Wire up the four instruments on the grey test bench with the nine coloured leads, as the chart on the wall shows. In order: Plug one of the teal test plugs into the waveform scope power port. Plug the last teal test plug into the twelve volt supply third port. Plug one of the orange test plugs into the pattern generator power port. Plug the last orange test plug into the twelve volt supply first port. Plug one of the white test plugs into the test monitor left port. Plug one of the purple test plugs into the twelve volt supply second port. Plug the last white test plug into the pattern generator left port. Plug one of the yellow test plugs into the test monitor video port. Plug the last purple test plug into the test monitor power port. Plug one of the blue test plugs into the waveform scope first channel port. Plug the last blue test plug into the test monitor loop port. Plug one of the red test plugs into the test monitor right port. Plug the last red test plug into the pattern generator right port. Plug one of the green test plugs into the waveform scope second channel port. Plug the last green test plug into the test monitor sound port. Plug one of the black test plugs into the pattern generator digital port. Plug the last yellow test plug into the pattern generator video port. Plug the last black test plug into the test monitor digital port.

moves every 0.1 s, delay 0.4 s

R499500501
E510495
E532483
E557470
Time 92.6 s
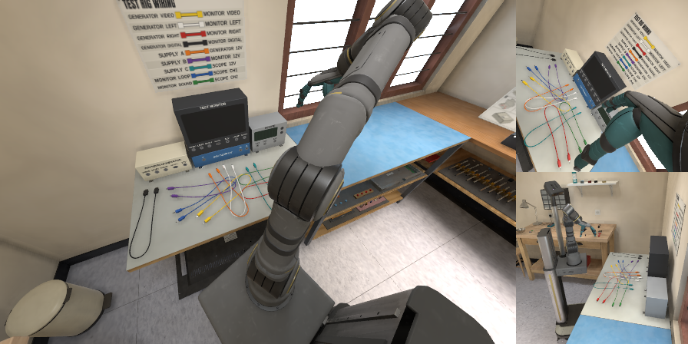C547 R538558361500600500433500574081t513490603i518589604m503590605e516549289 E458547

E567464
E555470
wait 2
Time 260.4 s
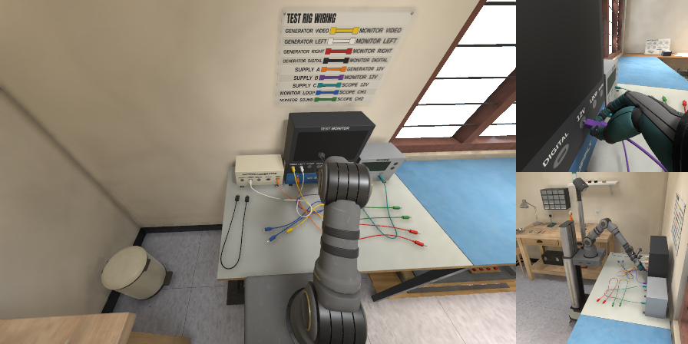C545 R590646400499568573600500501000t513532604i518549605m505536561e543567307 E497545

R499500500t508536478m500500497
R498500501
R498500502
R498500504500499500500m500500498
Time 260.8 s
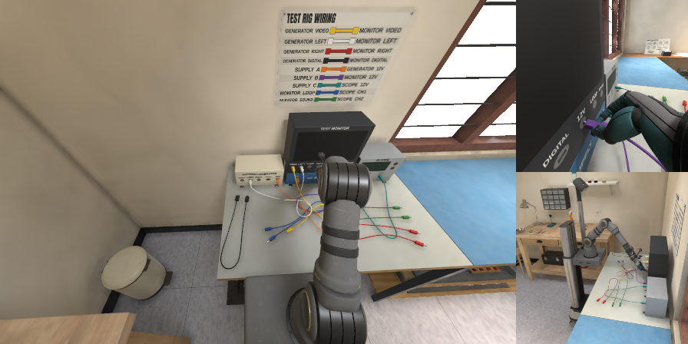C545 R590646400499568573600500501000t511531604i514549605m506536557e543567307 E497545

R498500505
R498500506
R498500506m500501499
R497501506
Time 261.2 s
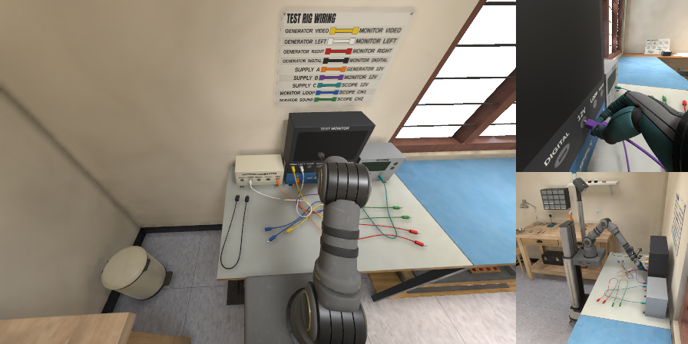C545 R589646400499568573600500501000t512532604i513549605m506536555e543567307 E497545

R497501506
hold
hold
R498501507
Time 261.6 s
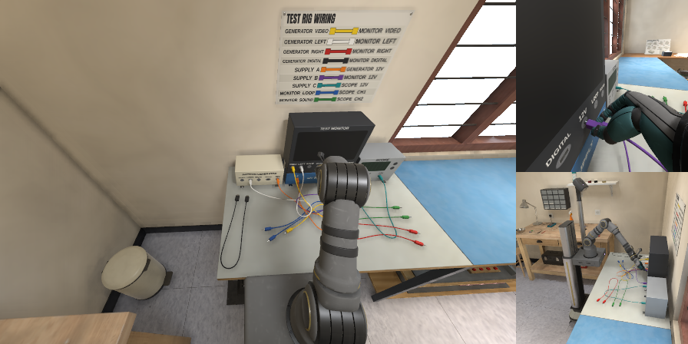C545 R589646401499568573600500501000t511532604i513549605m506537553e542567308 E497545

R498500508
R498500509
R497501510
R497501510t511535478
hold
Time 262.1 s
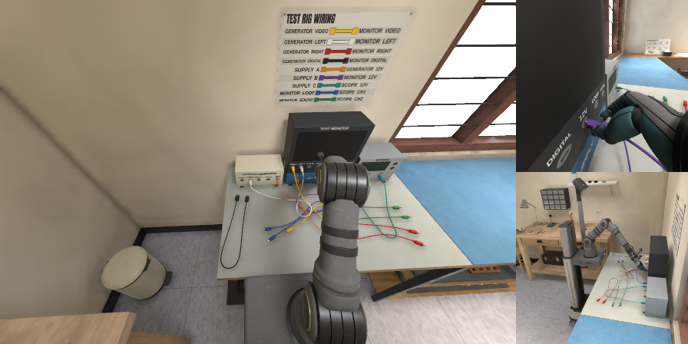C545 R589646401499568573600500501000t511532604i513549605m506537553e542567308 E497545

hold
hold
R498501504
R499501502
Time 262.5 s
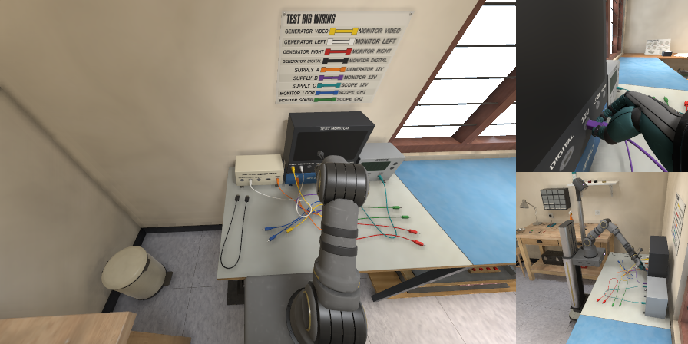C545 R589646403499568573600500501000t511532604i513549605m506537553e542568309 E497545

R499501500
R499501498
hold
hold
hold
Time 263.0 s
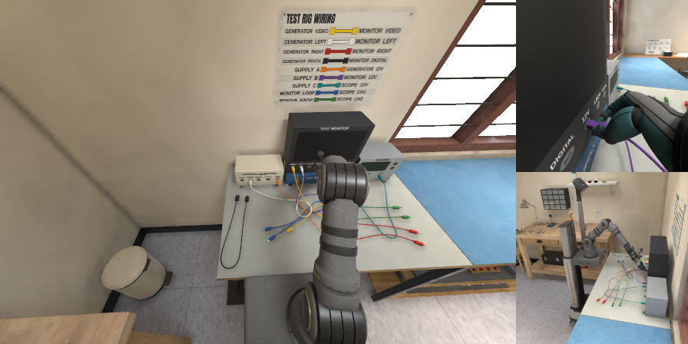C545 R589646402499568573600500502000t511532604i513549605m506537553e543568308 E497545

Rt506528486i506473486
Rt502510497i502490497
Rt500499500i500501500
Rt500499500
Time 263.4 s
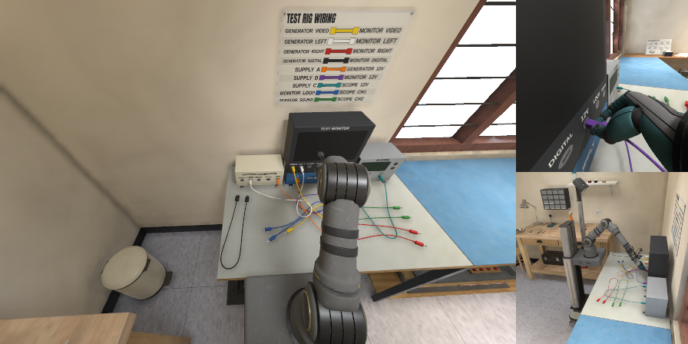C545 R589646401499568573600500502000t514532604i513549605m506537553e543567308 E497545

Rt500498499i500501499
R500498499t500498500i500501500
R500487490t500493500i500505500m500500501
R500477479500499499500t500488500i500512500m500499504
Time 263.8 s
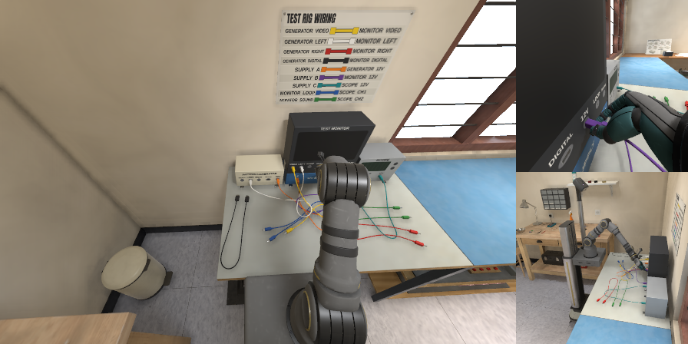C545 R589646401499568573600500502002t513530605i514552606m506537553e543567308 E497545

R494477469500490499500m500500505
R486486464500480500500i499505500m500500505
R478498464499472501500i499499500m500500505
R474506466499468501500
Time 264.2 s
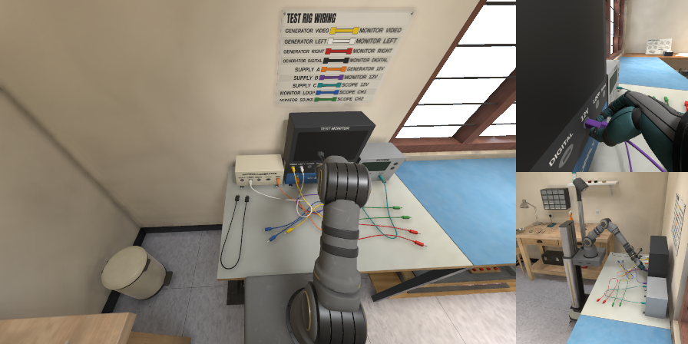C545 R589644399499568573600500502008t513526604i513555605m506537554e542564304 E497545

R471509469500466500500m500500503
R470510470500464500500
R469511470500464501500
R469511470500464501500
